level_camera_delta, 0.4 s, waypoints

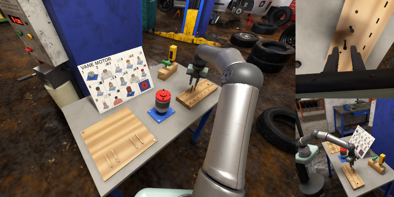R 292 540 674, 3 100 7, 90 0 -43, 23. Base. Head 2 45. Camera 645, 0 71 70, 100 0 0

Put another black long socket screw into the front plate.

R501518500500501500500 B500500500 E499500
